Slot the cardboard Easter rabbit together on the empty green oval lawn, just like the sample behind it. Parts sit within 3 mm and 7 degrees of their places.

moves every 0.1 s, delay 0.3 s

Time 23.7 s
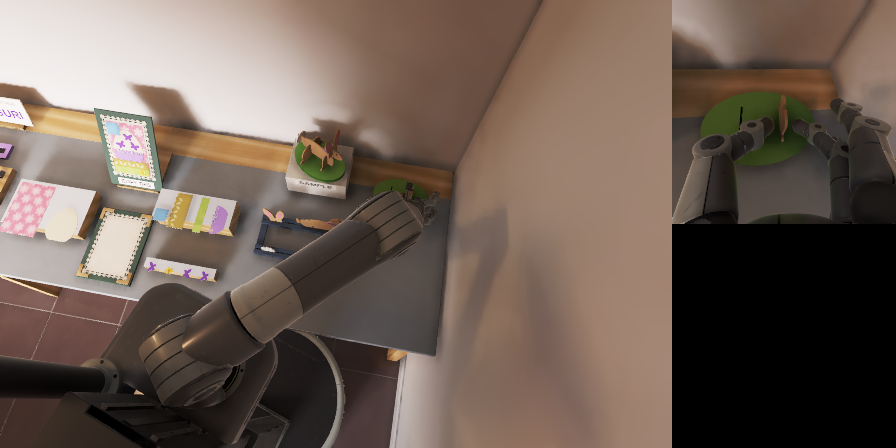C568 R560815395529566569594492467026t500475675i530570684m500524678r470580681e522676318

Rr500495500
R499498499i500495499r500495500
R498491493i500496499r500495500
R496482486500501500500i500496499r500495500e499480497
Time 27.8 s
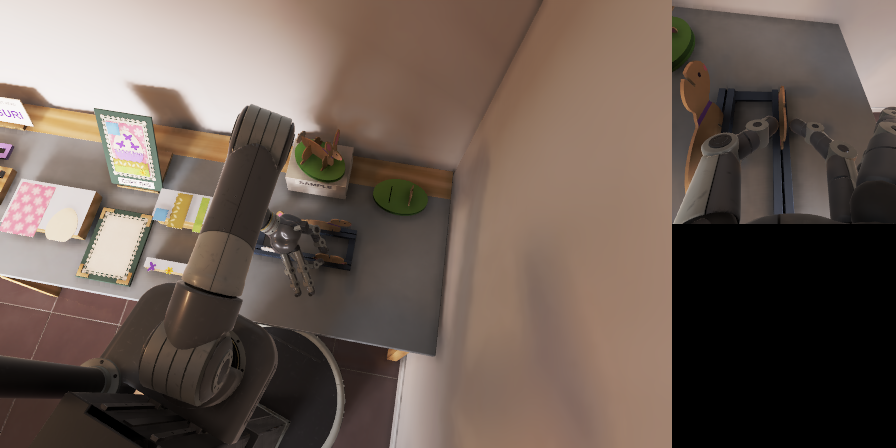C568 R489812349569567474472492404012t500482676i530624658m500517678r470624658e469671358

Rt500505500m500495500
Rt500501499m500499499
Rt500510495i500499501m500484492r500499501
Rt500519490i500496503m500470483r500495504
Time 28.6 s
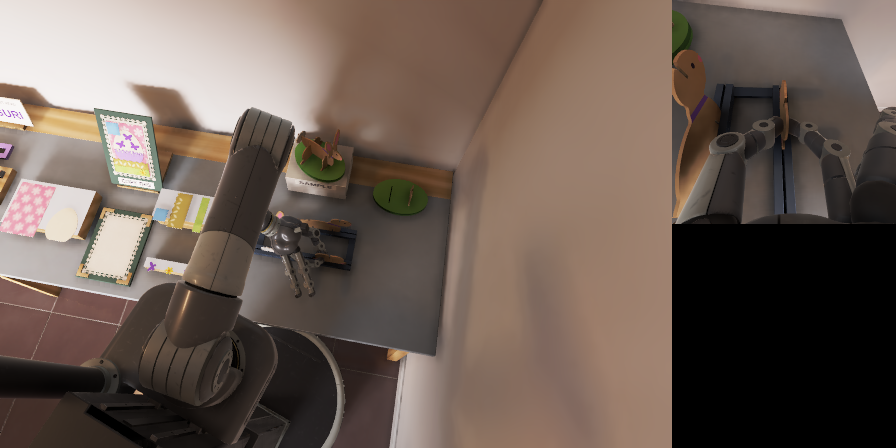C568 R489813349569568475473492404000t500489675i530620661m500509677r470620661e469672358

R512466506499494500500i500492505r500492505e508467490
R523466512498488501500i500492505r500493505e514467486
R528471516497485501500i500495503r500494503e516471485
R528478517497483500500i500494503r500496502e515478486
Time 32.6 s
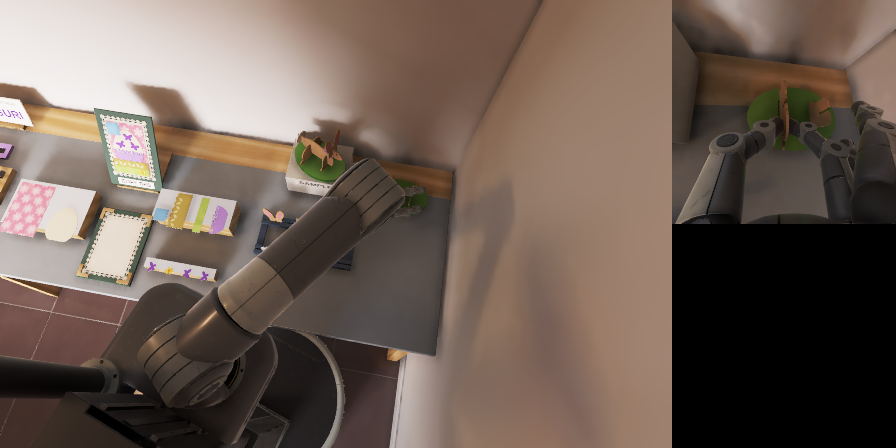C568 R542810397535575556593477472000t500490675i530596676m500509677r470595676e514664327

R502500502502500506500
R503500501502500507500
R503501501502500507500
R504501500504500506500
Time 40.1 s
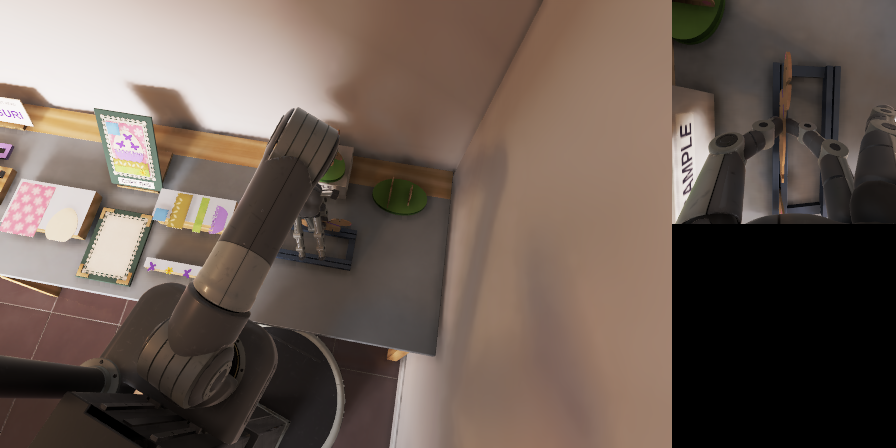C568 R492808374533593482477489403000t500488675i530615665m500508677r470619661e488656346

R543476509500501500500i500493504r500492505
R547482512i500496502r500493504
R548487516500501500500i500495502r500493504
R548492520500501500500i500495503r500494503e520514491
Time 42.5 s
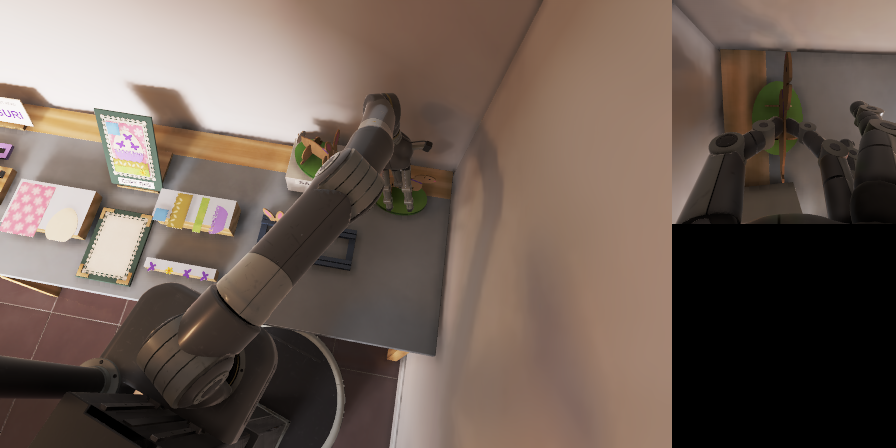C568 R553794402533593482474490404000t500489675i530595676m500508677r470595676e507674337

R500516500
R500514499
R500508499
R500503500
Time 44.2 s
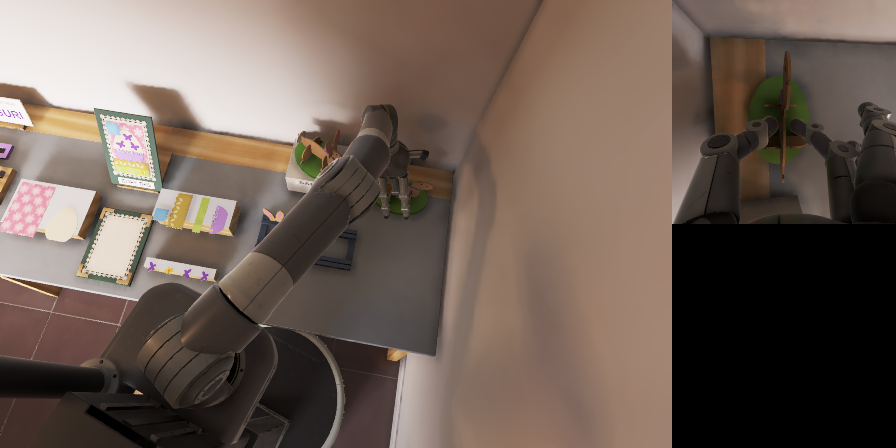C568 R552803402533593482474490404022t500476675i530611668m500521678r470611668e506681338

R469479478i500506495r500505496
R463484471499500498500r500508493
R460487467499500498500e490460494
R458489467498501498500e487465495
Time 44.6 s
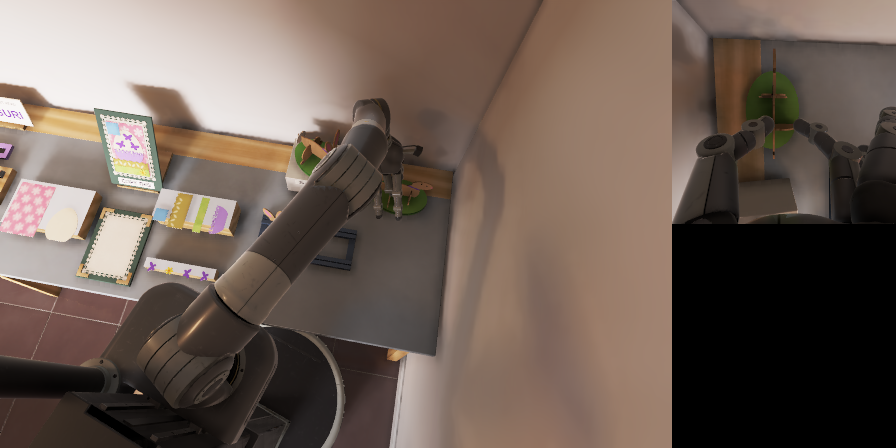C568 R543793397534592482474490404025t500474676i530623658m500523678r470618663e505665336

R456492469498501497500r500502498e483471500
R453496472498500496500
R451501476498500495500
R449507481498500495500
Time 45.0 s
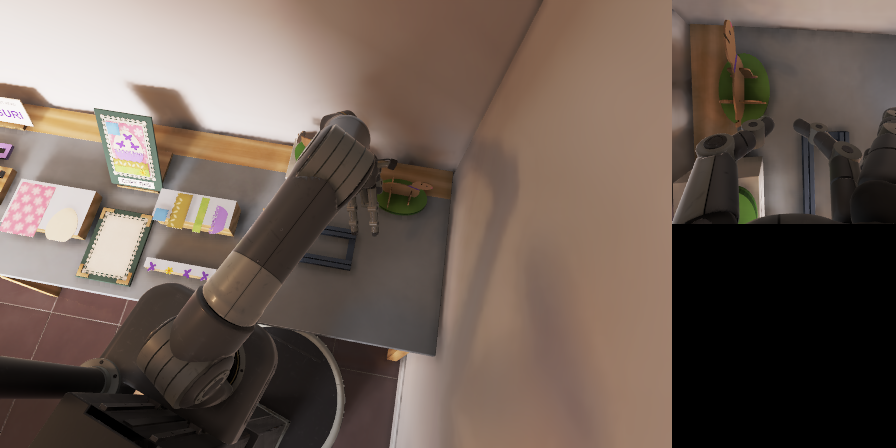C568 R525788383538590481474491404025t500474676i530625657m500523678r470624658e499648334

R448510485497500495500
R448512486497500494500
R448513487498500494500e463511524
R448513487498499494500e462514523
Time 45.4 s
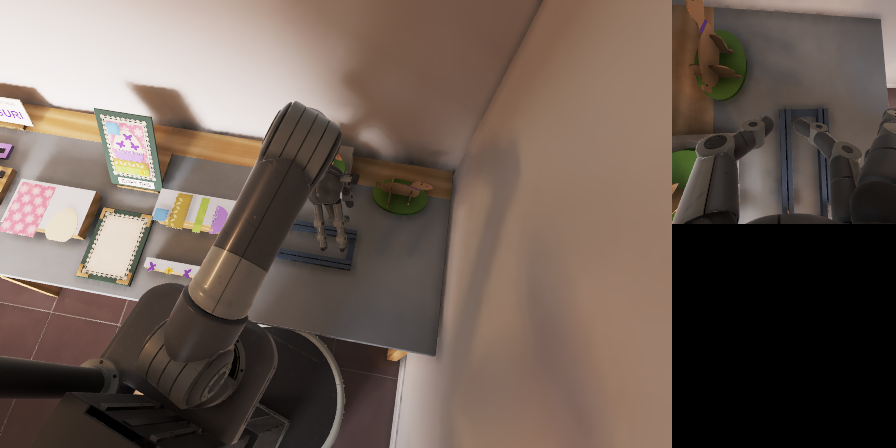C568 R506790375544587480473492404025t500474676i530625657m500523678r470624657e489643339

R448513487498499494500e458515522
R448513487498500493500e455517521
R448512487498500493500e455519519
R450513487498500494500
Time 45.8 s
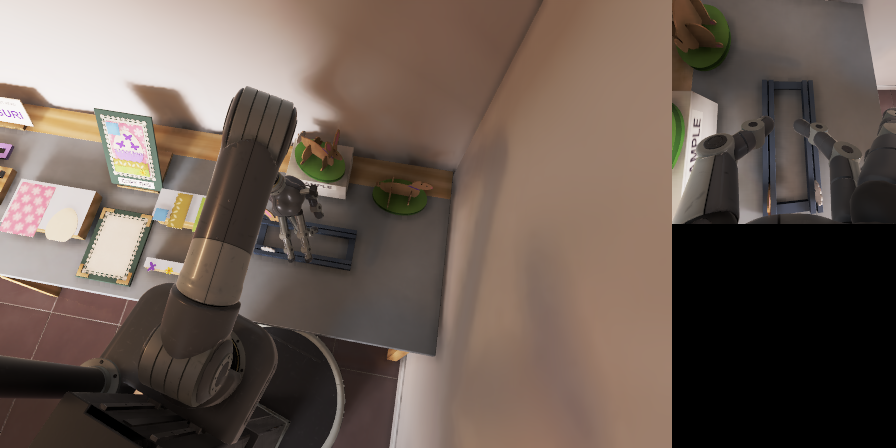C568 R481796368554582478474492404025t500474676i530625657m500523678r470624657e467649352

R452514488498500494500
R454515488498499493500
R459514490498499494500
R468512491498500495500
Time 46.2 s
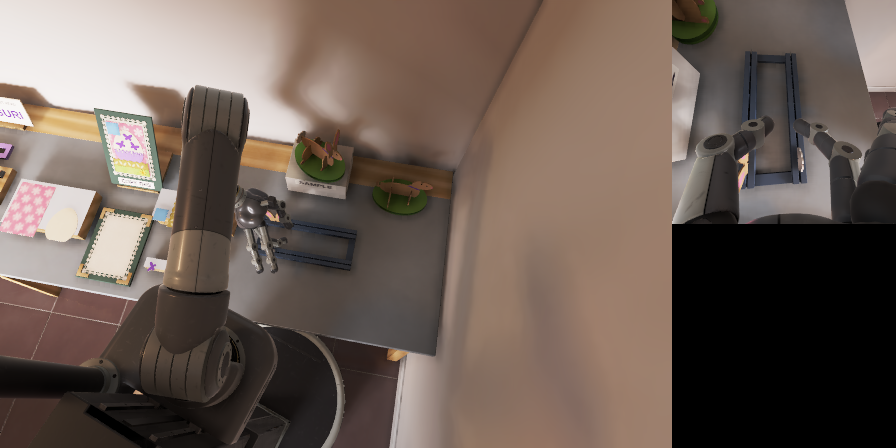C568 R459801362562575476473492404025t500474676i530625657m500523678r470624657e447658359

R479509494499500496500
R490505497
hold
hold
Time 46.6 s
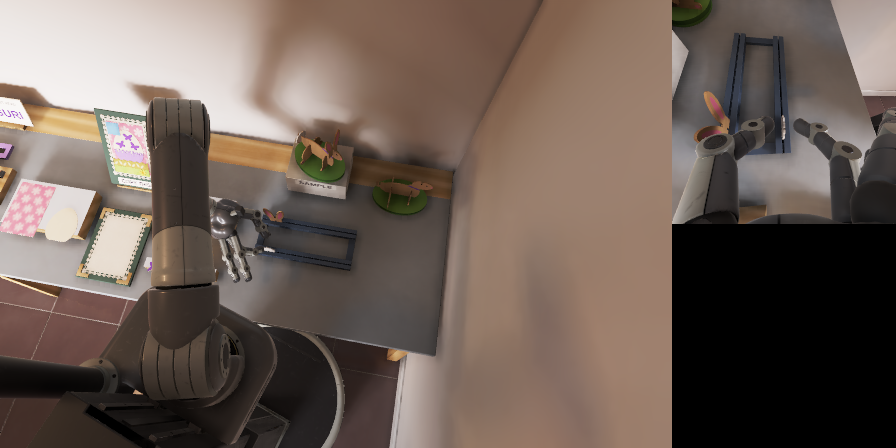C568 R445806358568569475473492404025t500474676i530625657m500523678r470624657e431667361

R500510500500500501500t500503500m500498500
R500521501t500505500m500496500e503521504
R500523500t500505500
R500519500t500505500m500496500
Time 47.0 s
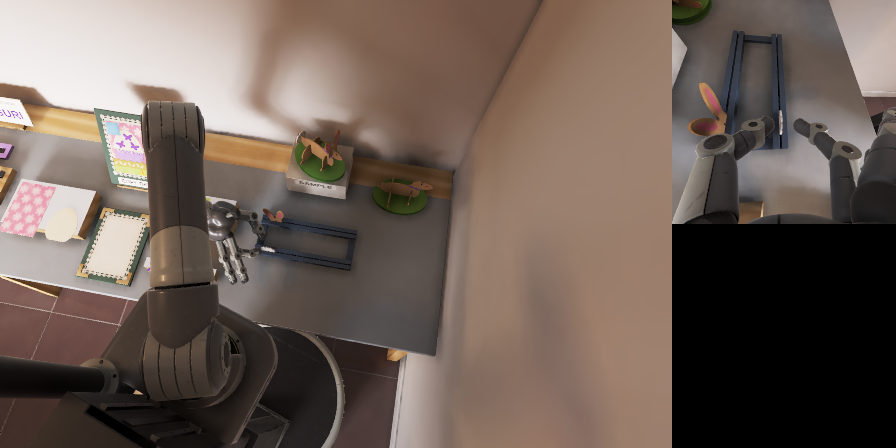C568 R444807358568569475473492404025t500474676i530625657m500523678r470624657e430667361

R500511500t500505500m500496500
Rt500505500m500496500
Rt500505500m500496500
Rt500505500m500496500
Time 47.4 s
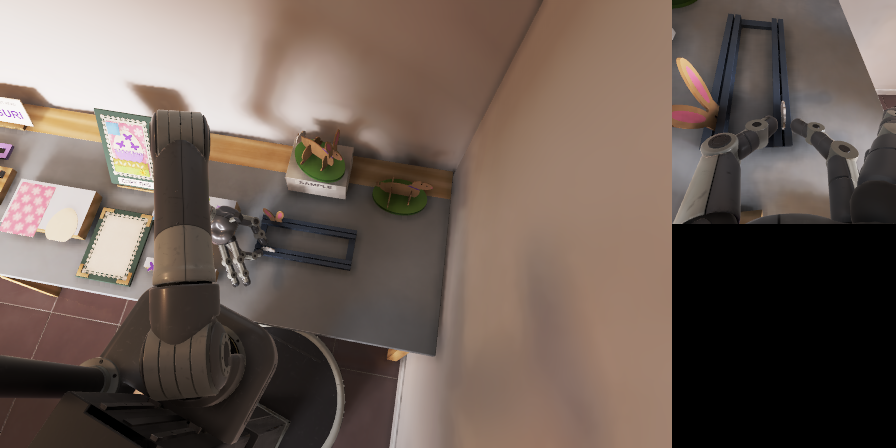C568 R444817358568569475473492404014t500481676i530625657m500518678r470624657e430677362

R500500500t500505500m500496500
Rt500505500m500496500
Rt500505500m500496500
Rt500500499m500495500
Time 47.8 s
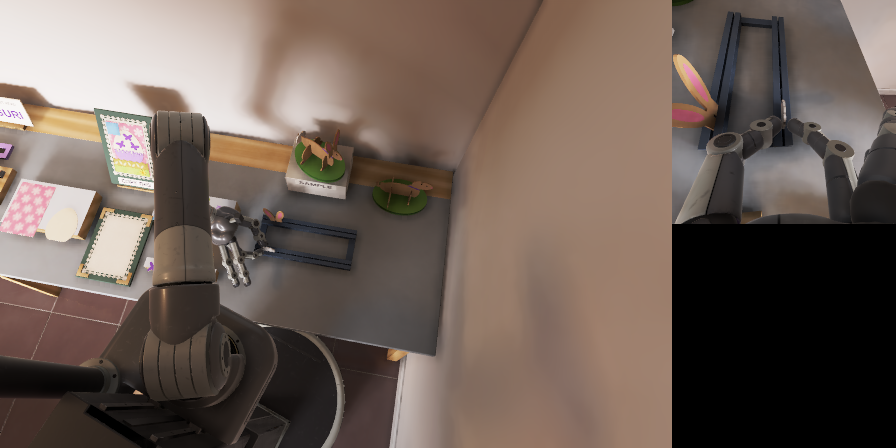C568 R444817358568569475473492404004t500486676i530625657m500513678r470624657e430677362

Rt500506497i500499501m500492497r500499501
Rt500516492i500496504m500478488r500494505
Rt500521489i500502498m500473484r500497503
hold
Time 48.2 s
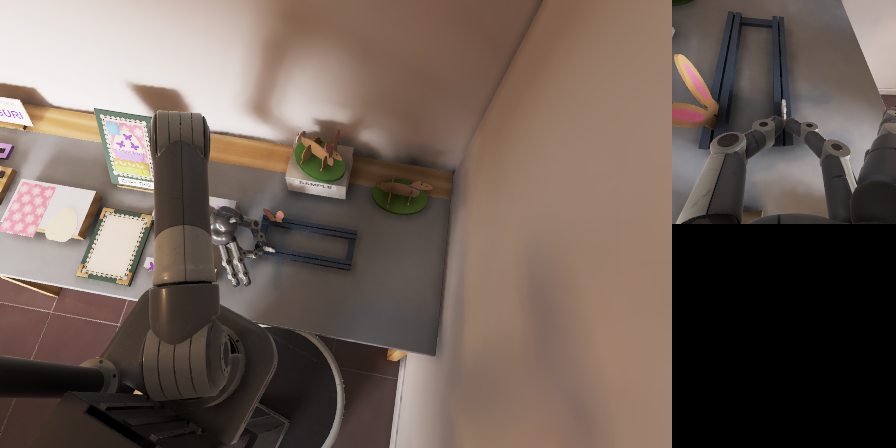C568 R444817358568569475473492404000t500487676i530625657m500510678r470624657e430677362

Rm500475486
hold
hold
hold
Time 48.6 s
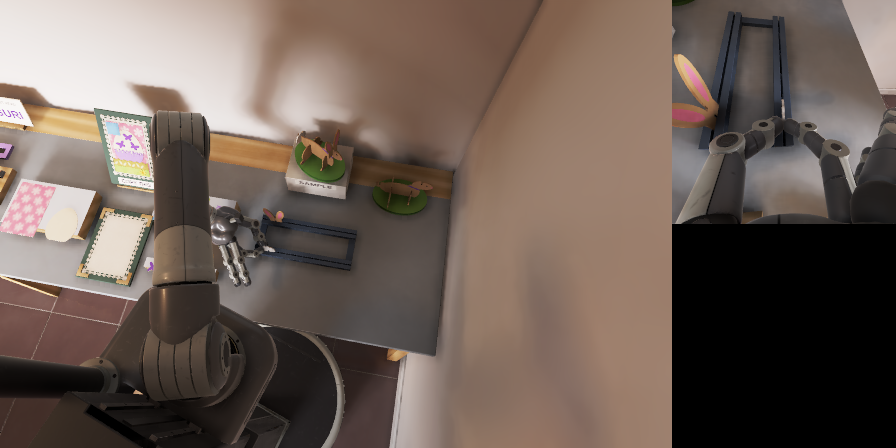C568 R444817358568569476473492404000t500488676i530626655m500509677r470621660e430677362

Rr500500499
hold
Rr500500499
Rr500501500
hold
Rt500521490
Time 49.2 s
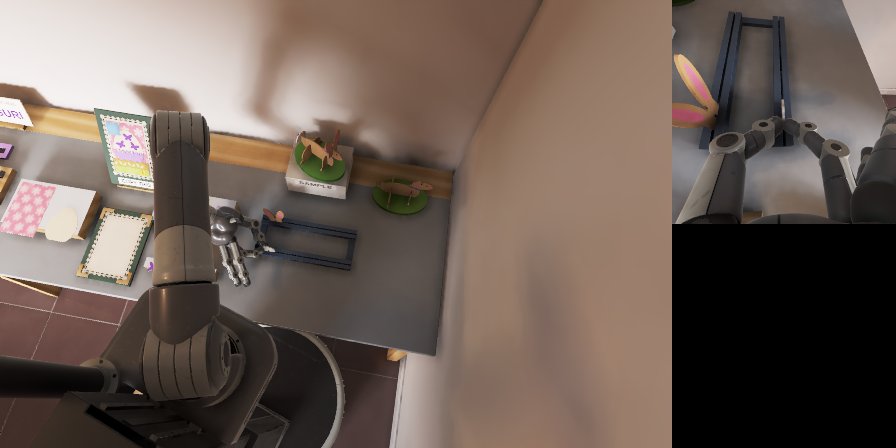C568 R444817358568569476473493404000t500488676i530626655m500509677r470621660e430677362

hold
R500497499r500501499
R500486499r500502498
R503474501499499500500t500519490
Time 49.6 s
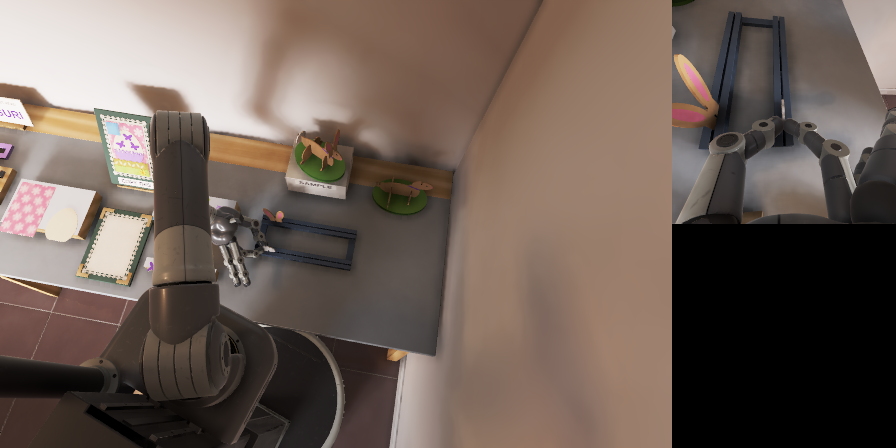C568 R444817358568569476473493404000t500488676i530626655m500509677r470621660e430677362

R516471505499493500500r500503497
R530473509500487500500r500504496
R537476511500484500500t500518491m500473485e519471494
R539479512500483500500r500505496e522475494
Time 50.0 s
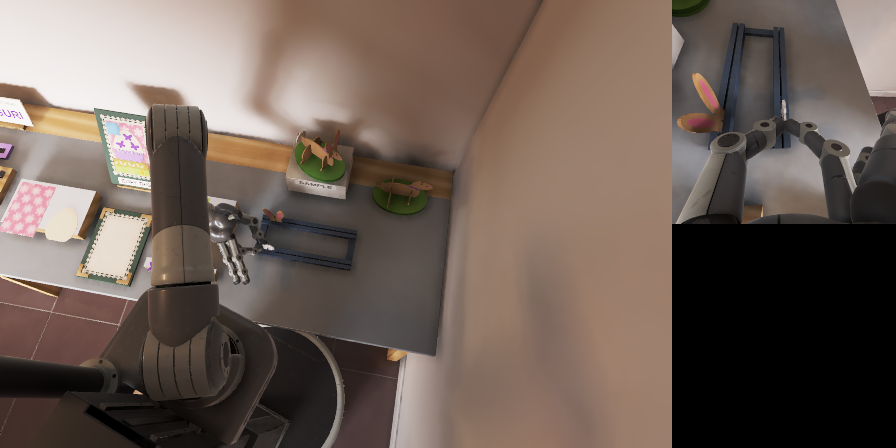C568 R445809359568569477475492403000t500490675i530627655m500510677r470621661e430671362

R539482512500482500500e520477493
R539483512500482499500e520479493
R538487513500482499500
R538491514500482500500
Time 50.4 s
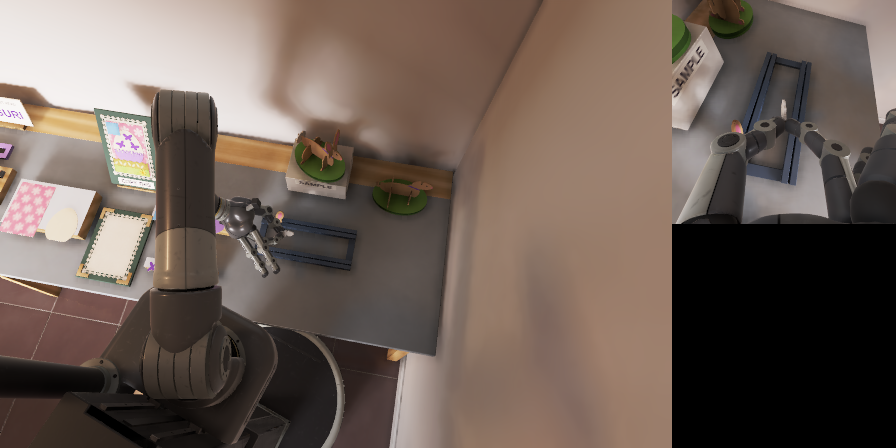C568 R464798365572570497503492400000t500490675i530627655m500510677r470623658e441655358

R537495514500482500500
R538497515501482500500
R537498515501482500500e532495493
R537497515500482500500
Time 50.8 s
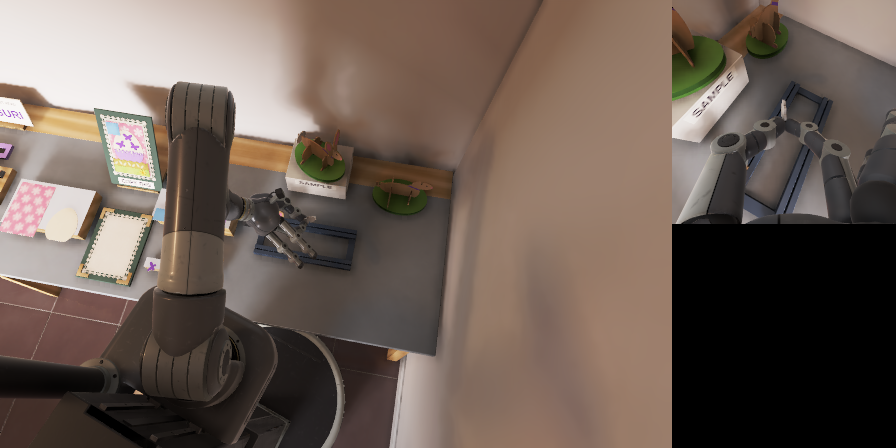C568 R480794372570569516531491405000t500490675i530627655m500510677r470625657e450649355

R538497515501482500500
R538498515501482501500
R537499515500482501500
R537500516500482500500
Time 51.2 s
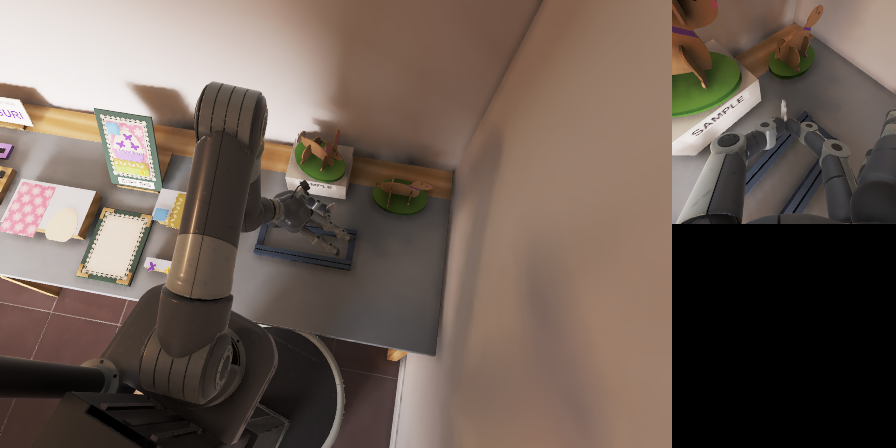C568 R496793379563569535555491417000t500490675i530627655m500510677r470625657e465647352

R536501517501482500500
R536502518501482501500
R536503518501482501500
R535504518501482501500
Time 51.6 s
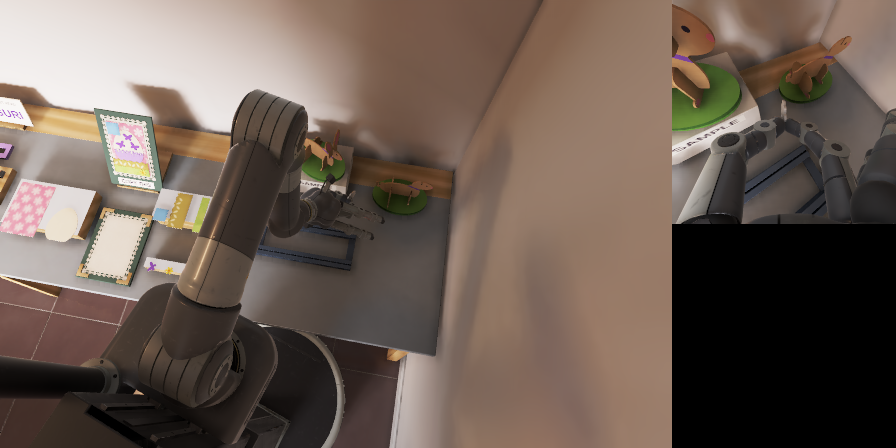C568 R510793385553569548573491432000t500490675i530627655m500510677r470625657e476646347

R533505518500482500500
R531505517500483500500
R525503513501487501500
R518502509501491501500
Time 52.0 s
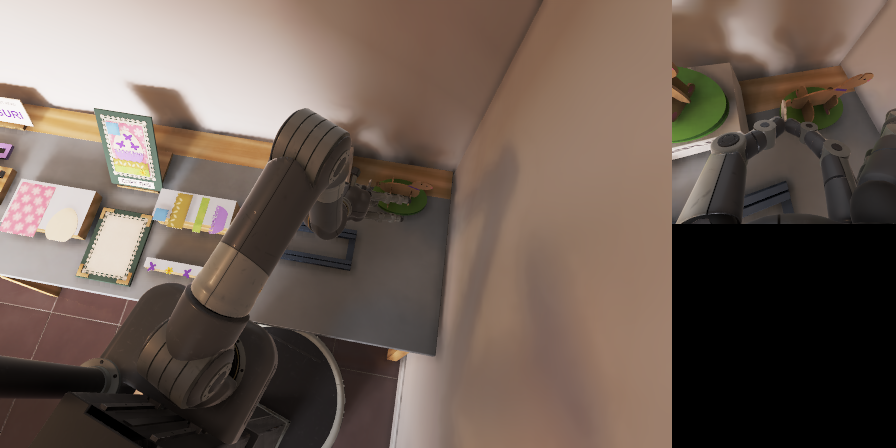C568 R527795395536570562590491457000t500490675i530627655m500510677r470625657e496649338

R509500505
R503500502500499500500
hold
hold
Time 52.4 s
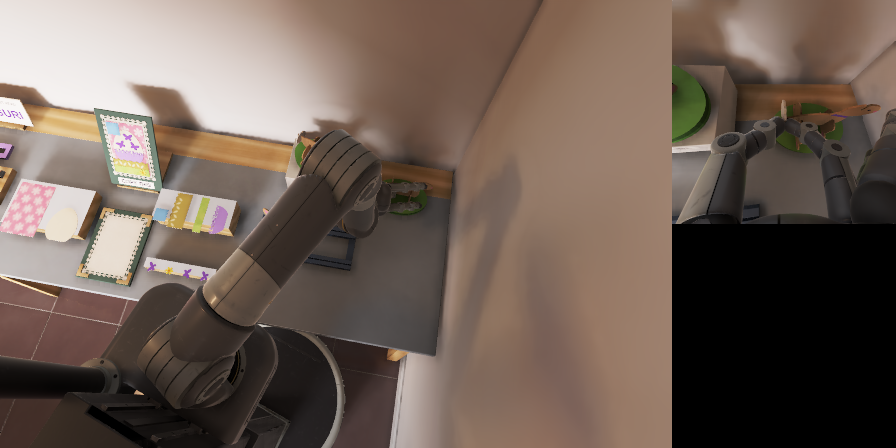C568 R534796399527569567595492471000t500490675i530627655m500510677r470625657e504652332

R499503501
R498506502501501501500
R498507502
R500507500
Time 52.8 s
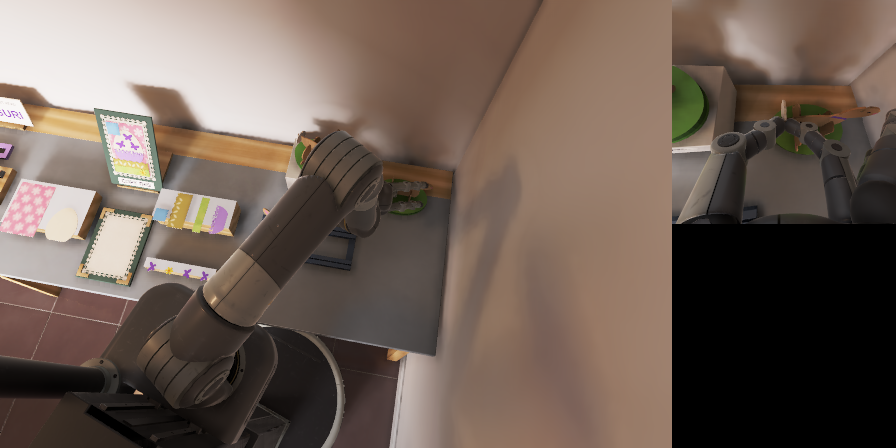C568 R534796399527569567595492471000t500490675i530627655m500510677r470625657e504653332

R500508500
R500511500
R500513500
R500512500e500511505
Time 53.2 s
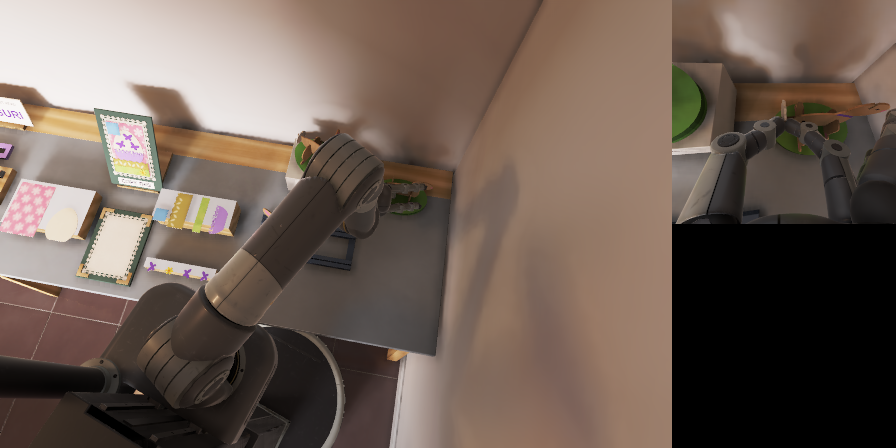C568 R534800399527569567595493470000t500490675i530627655m500510677r470625657e505656333

R500507500
R500502500
hold
hold
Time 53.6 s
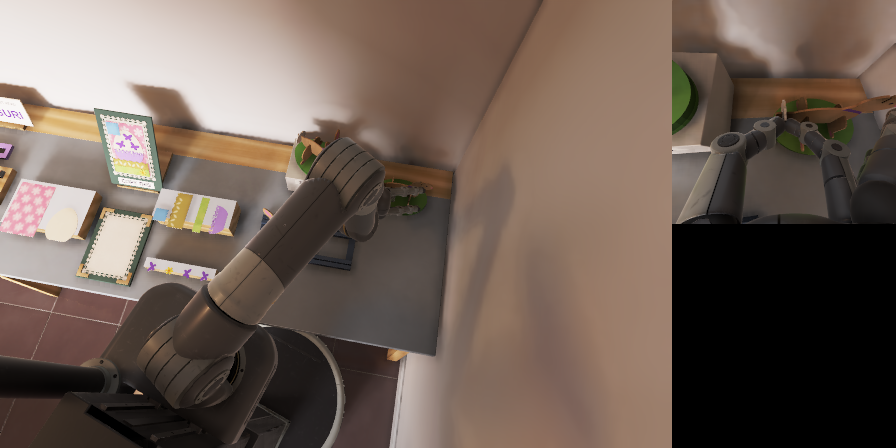C568 R534805400527569567595493470000t500490675i530627655m500510677r470625657e506660334

hold
hold
hold
R500499500t500515493m500477488r500496503
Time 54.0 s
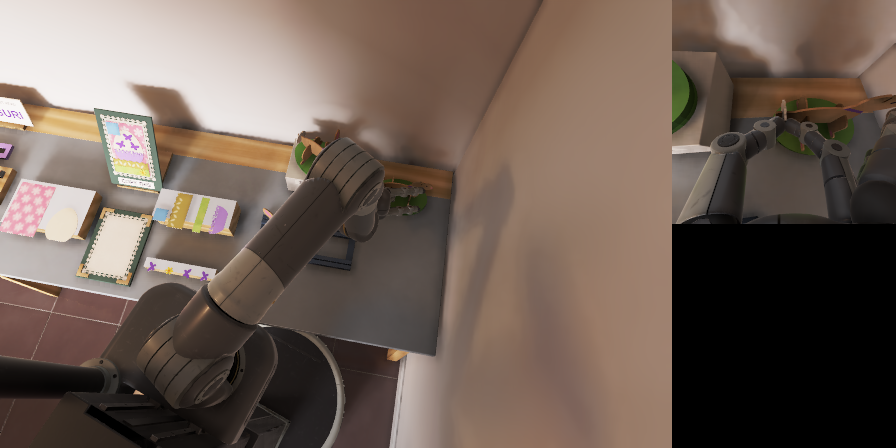C568 R534805399527569567595493470000t500490675i530627655m500510677r470625657e506660334

Rt500506497m500490495r500499501
Rt500499500m500501500r500501499
Rt500498500m500501500
Rt500497500m500502500
Rt500496500m500503500
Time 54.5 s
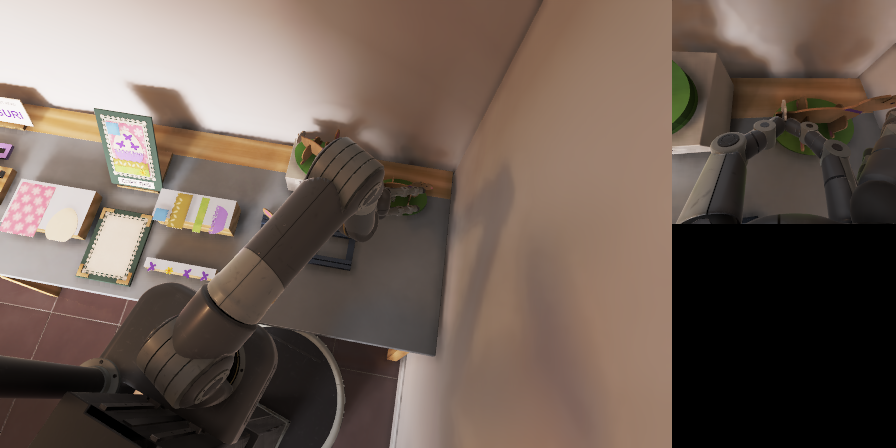C568 R534805399527569567595493470000t500489675i530627655m500511677r470624658e506660334

Rt500488500i500499501m500511500
R499496497t500488500
R497489488
R493483483500503500500i500499501
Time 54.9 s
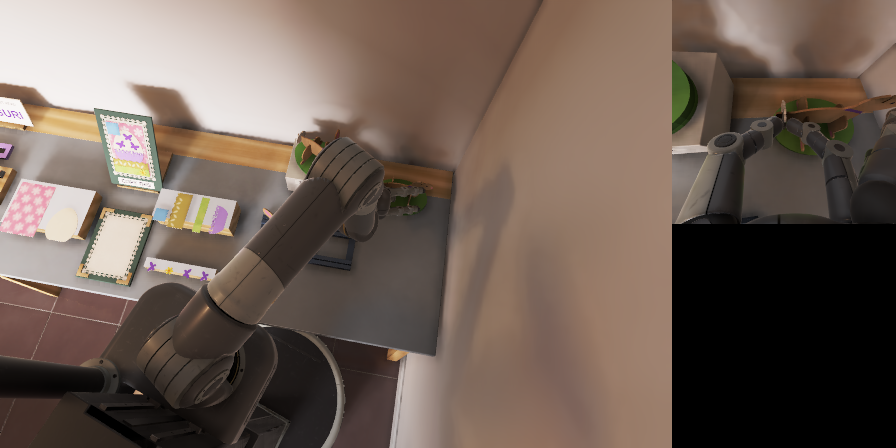C568 R534805399527569567595493470005t500486675i530627655m500514678r470625657e506660334

R486483484500509500500
R481485490500515500500
R479488494500518499500
R478490496500518499500
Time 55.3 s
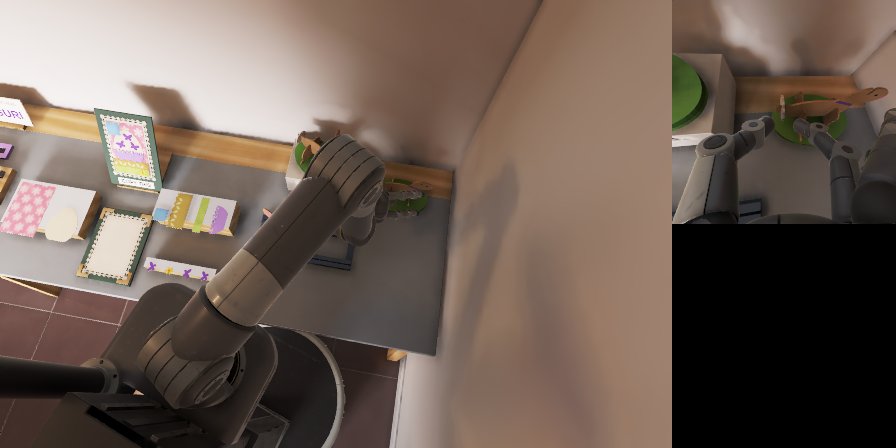C568 R531798393531569565593493464025t500475675i530625656m500523678r470625657e503653333

R479491496500519499500
R478492496500519499500e461492521
R476492497500519499500
R474493497500519499500
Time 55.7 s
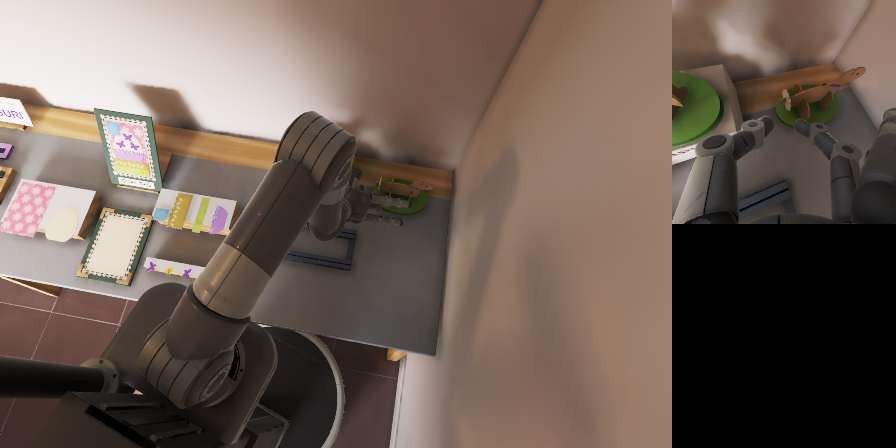C568 R522793391547569555580493440025t500475675i530625657m500523678r470625657e491648340

R471494497500519499500
R468496498499519499500
R465498499499519499500
R462499499500519499500
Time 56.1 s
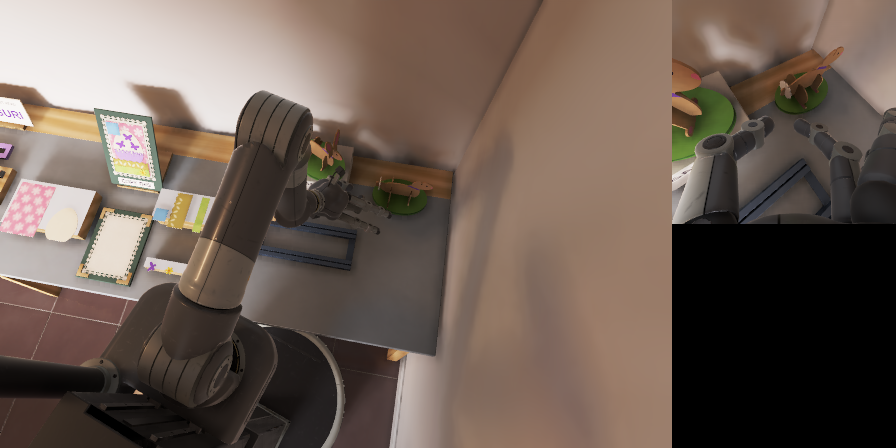C568 R511790389561568540560493421026t500475675i530625657m500523678r470625657e474645348

R461500498500519499500
R460500499500519499500
R460500499499519499500e472509508
R460500498499519499500e476510507
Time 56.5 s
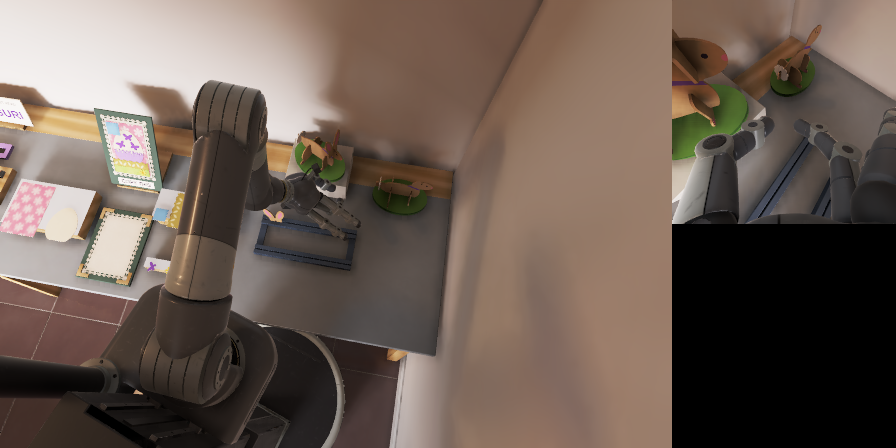C568 R498789387569568524539493408026t500475675i530625657m500523678r470625657e461645352

R460501498500519500500e477512507
R459502498500519500500e477514507
R456504498499518499500e477517507
R456506498500517499500
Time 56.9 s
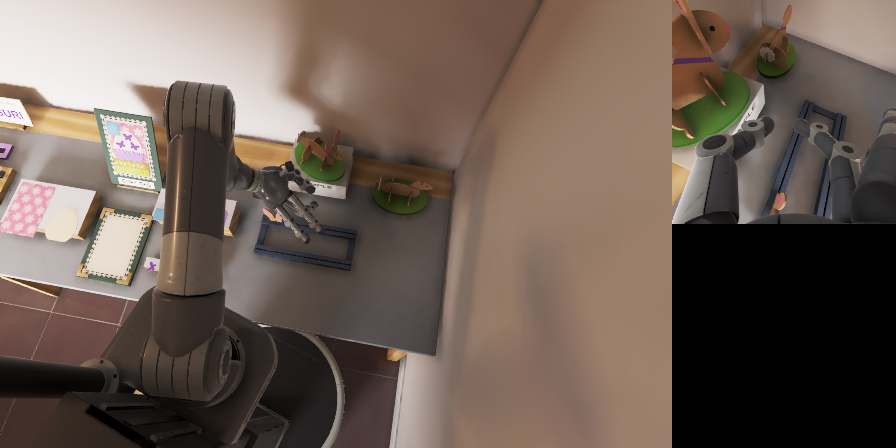C568 R479789386574567501509492401026t500475675i530625657m500523678r470625657e446650356

R456510496500516500500
R460511496500513500500
R468510497500509500500
R478507497500506500500
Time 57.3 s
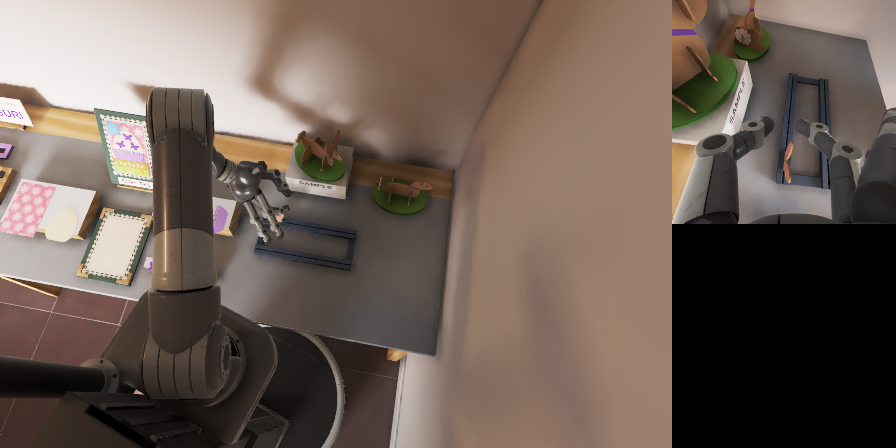C568 R460792384572567482483492402026t500475675i530625657m500523678r470625657e435658359

R490504498500503500500
R498501500
hold
hold
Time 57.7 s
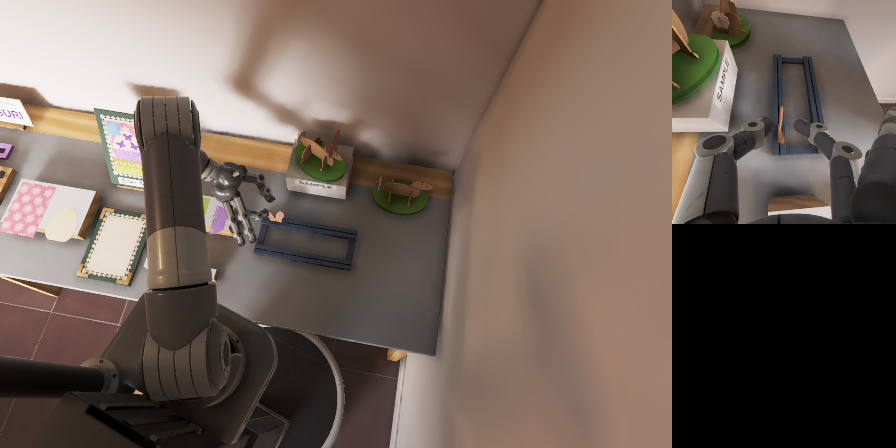C568 R449795382571566475473493404026t500475675i530625657m500523678r470625657e429663360

R500510500t500504500m500496500
R500521500
R500527499m500496500
R500526500500500500500t500504500m500496500
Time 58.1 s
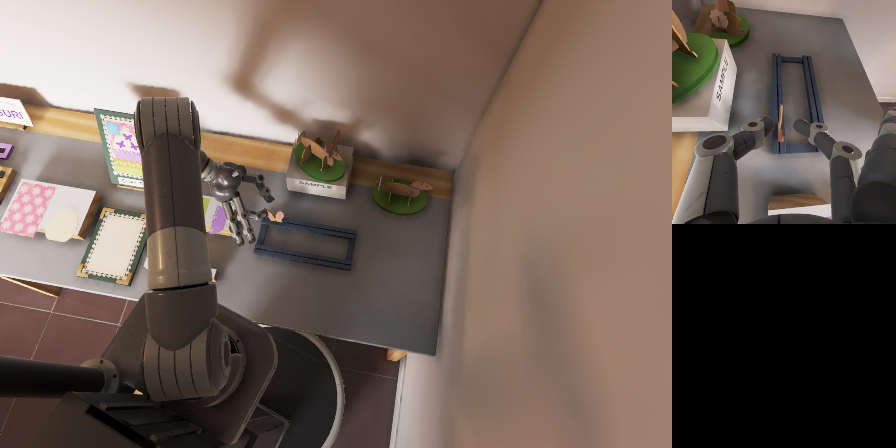C568 R449796383570567475473493404024t500475675i530625657m500523678r470625657e429664360

R500523500m500496500
R500518500t500504500m500496500
R500510500m500496500
Rt500504500m500496500
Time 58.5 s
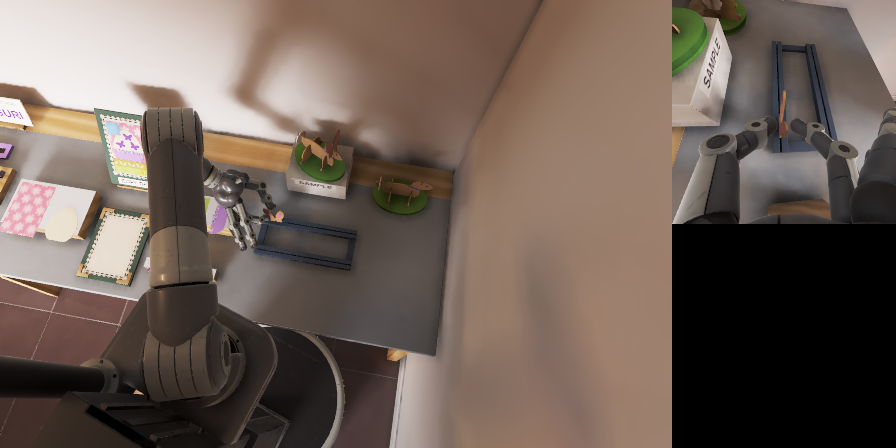C568 R450808383571566474473492404015t500480675i530625657m500518678r470625657e428675362

Rm500496500
Rt500504500m500496500
Rm500496500
Rt500504500m500495500
